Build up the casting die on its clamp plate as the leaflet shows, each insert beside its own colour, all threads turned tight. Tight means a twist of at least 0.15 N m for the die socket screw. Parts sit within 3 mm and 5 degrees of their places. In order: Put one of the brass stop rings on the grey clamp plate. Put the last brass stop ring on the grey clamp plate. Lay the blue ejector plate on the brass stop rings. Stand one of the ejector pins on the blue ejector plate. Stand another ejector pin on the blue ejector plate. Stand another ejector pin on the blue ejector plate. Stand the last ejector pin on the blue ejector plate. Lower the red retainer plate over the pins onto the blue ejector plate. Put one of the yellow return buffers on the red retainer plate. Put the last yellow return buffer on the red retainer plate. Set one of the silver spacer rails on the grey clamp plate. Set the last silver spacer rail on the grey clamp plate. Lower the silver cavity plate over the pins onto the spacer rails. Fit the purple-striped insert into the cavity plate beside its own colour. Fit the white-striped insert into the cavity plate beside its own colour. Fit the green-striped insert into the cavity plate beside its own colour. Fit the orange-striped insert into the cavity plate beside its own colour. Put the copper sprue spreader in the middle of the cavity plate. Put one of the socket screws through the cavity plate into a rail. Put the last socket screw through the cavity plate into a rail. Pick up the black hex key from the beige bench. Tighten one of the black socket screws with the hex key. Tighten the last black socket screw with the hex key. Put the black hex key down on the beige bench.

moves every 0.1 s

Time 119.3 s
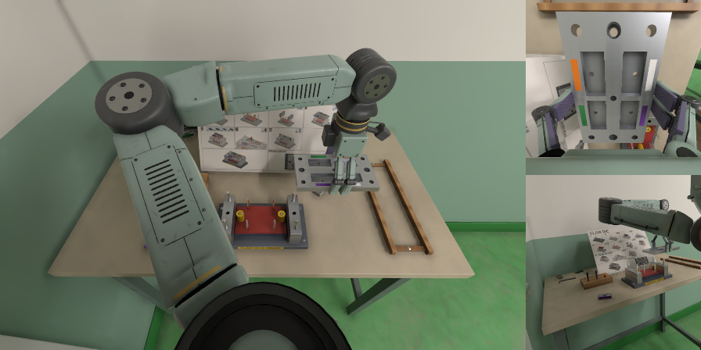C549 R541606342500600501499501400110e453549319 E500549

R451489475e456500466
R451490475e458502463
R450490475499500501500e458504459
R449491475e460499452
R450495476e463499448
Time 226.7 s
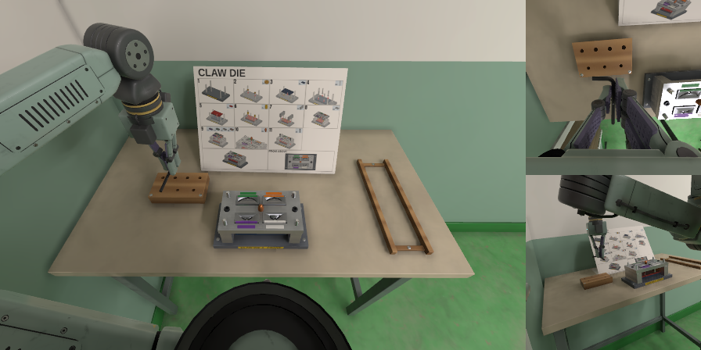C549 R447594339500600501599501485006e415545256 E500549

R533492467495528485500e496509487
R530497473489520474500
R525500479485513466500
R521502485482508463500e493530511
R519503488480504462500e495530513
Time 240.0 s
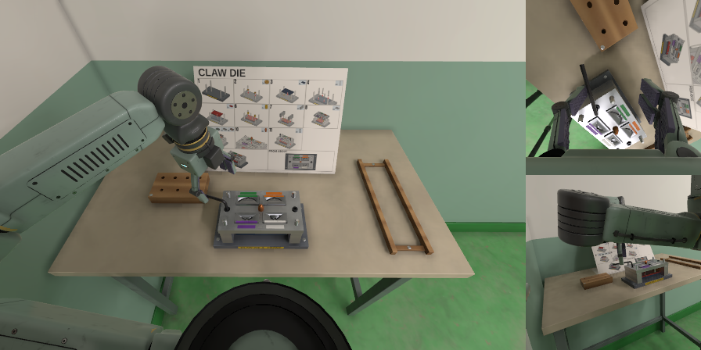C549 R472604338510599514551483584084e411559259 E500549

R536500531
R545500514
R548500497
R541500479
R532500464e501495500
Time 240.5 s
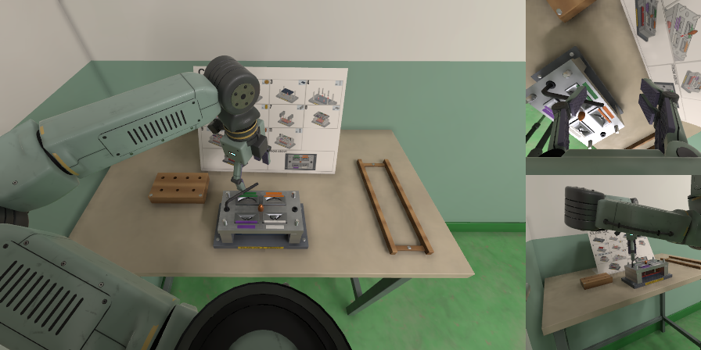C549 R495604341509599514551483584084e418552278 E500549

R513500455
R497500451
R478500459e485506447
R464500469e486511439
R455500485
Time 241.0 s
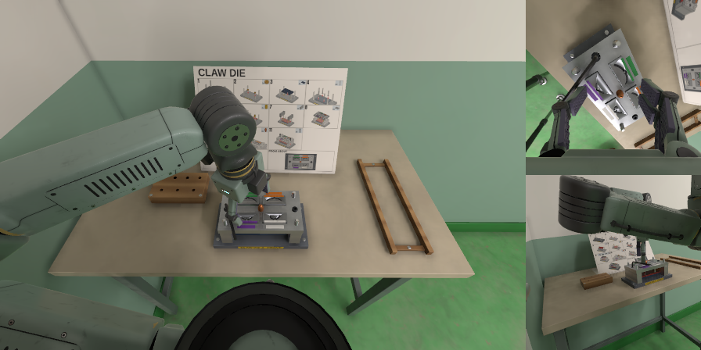C549 R490604319509598515551482584084e412554256 E500549

R452501503
R457501522
R467500536
R484500545
R501500548
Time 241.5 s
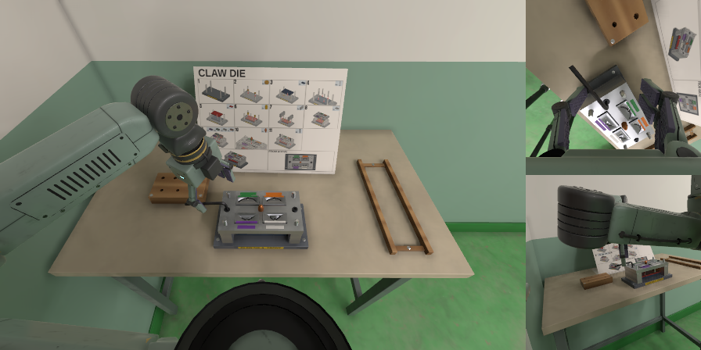C549 R471605332510599514551483584084e411559252 E500549

R520500544
R535500534e512492551
R546500517
R548500499
R543499481
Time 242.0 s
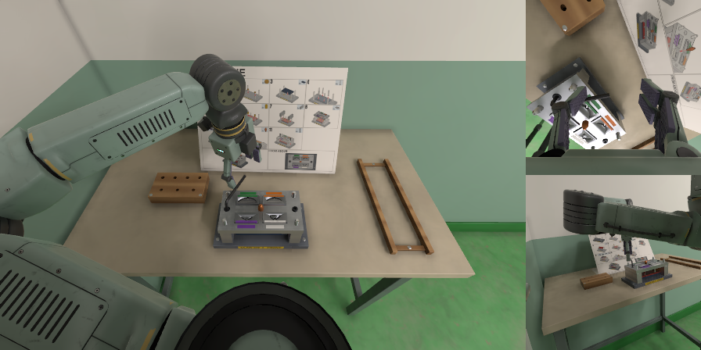C549 R490604344509599514551484584084e417553276 E500549

R533499466
R516500456
R500500452
R483500459e485513457
R472500467
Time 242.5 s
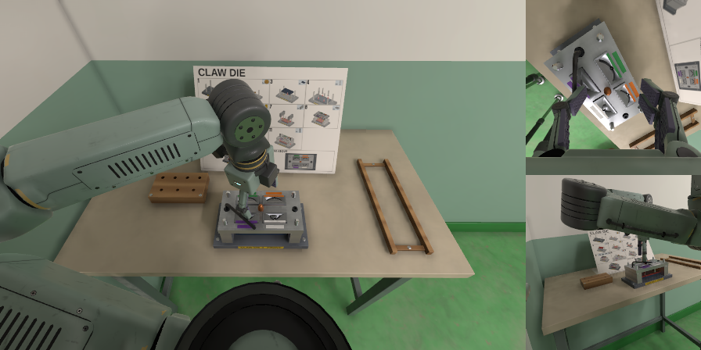C549 R495604323509598515551483584084e414553265 E500549

R467501480
R466501491
R469501500
R475501505
R481501507
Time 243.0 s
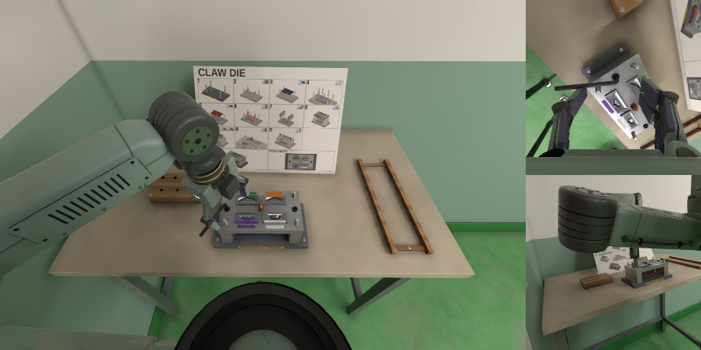C549 R479605318510598514551483584084e410561247 E500549

R486501507
R491500505
hold
hold
hold
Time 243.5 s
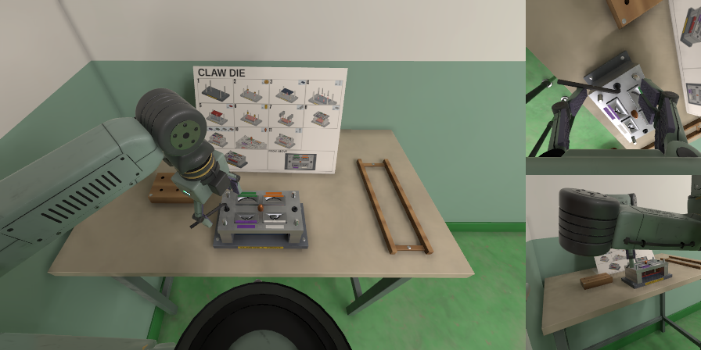C549 R476605320510599514551483585084e410562246 E500549

R503500499501501501460
R506498496501501501460
R506491496500501500460
R504485499500501500460
R501487500500504500460
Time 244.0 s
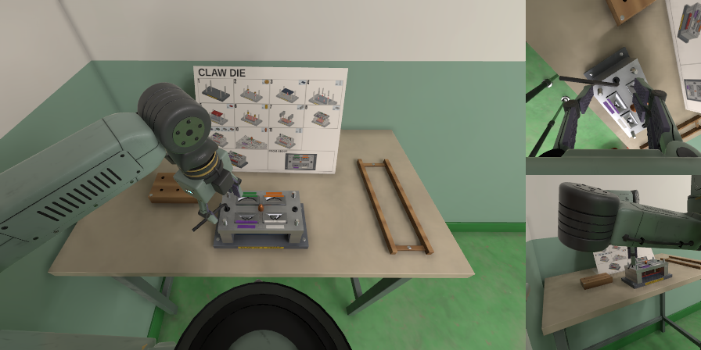C549 R478601319509598515552483584061e410559246 E500549

R500493500499509501460
R500498501499519501464
R500500502498528502500e498514517
R500501501498535503500
R500502501498539503500e501503516
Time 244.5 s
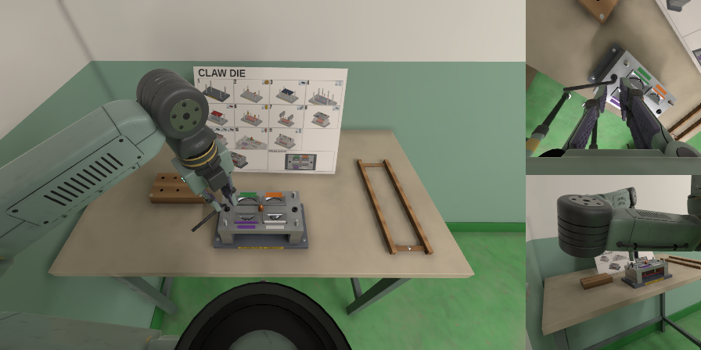C549 R478600319511599508581487556016e410564253 E500549

R500502501498540503500e502494512
R500501501499540504500e503489511
R500501502500540504500e503488510
R500501502501540504500e504482505
R499501502501541504500e503488506
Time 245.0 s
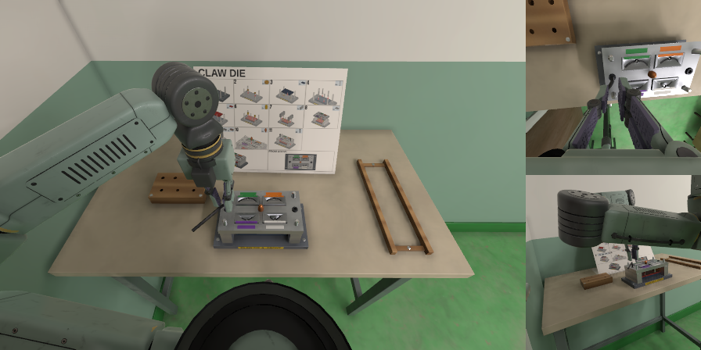C549 R478601320506600499599494485016e411558258 E500549

R499501502501540504500e503488505
R500501502502536503500e502494504
R500502502502530502500
R500504501501519501500
R500506501501510501500
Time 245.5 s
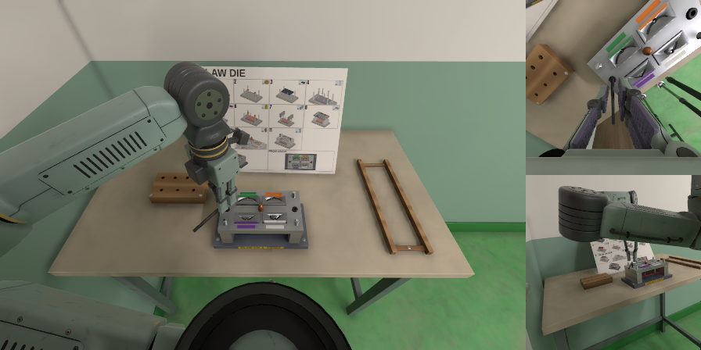C549 R478602321501600500573499432016e412557261 E500549

R500510500
R500513499500501500500
R500509500
hold
R500500500
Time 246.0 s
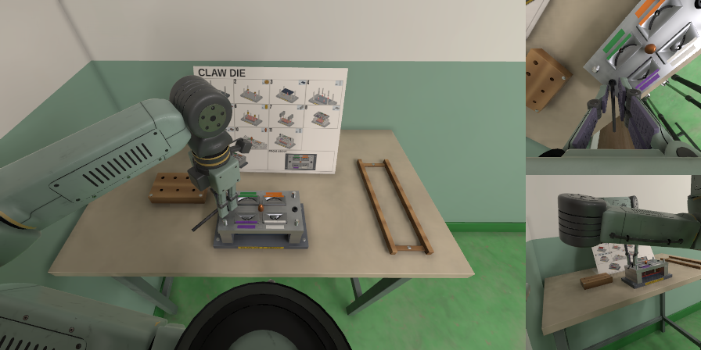C549 R478606321500600500570500429016e411560261 E500549

hold
hold
R500500500500500500484
hold
hold
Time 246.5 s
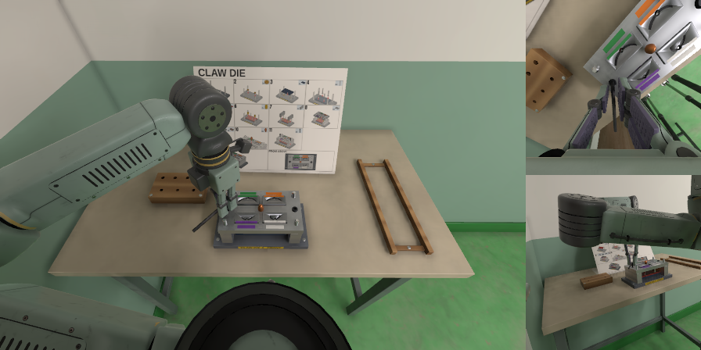C549 R477606321500600500570500429015e411560261 E500549

hold
hold
hold
hold
hold
R500493500
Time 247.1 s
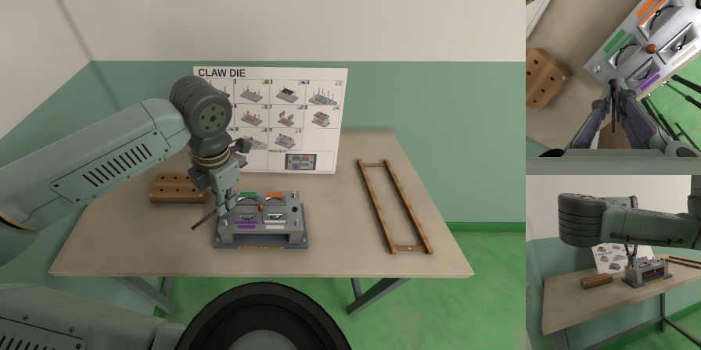C549 R477606321500600500571500429005e411560261 E500549

R501487500
R502482500500499500500
R506483500499496501500e505476501
R519487500498488501500e511466511
R533493501497479502500
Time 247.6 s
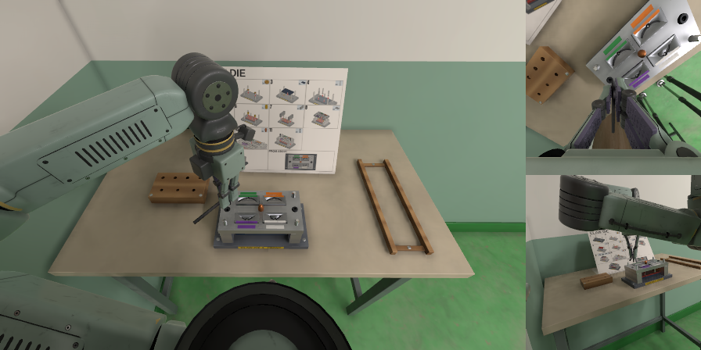C549 R481598321499600499576500435005e414550263 E500549

R544498502496472502500
R549500502495468502500e523482548
R552500501495466501500e523502557
R551501501495467500500e524506553
R546502501495470500500e523507545
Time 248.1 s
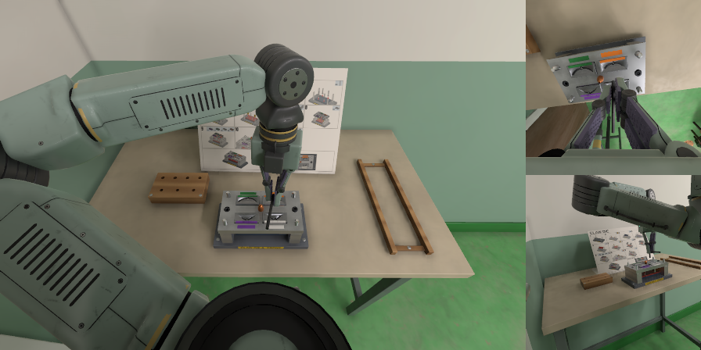C549 R508598322499599489599500489005e427542289 E500549

R537505501496476500500e519506533
R522511501498486499500e510505517
R508514500500494499500e502505506
R501509499
hold
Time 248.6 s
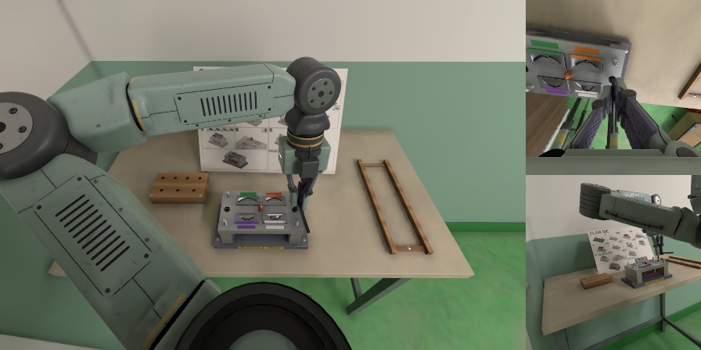C549 R519603322502599485599500513005e433544299 E500549

hold
hold
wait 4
R499501500499500501500
R499502500
R500502501
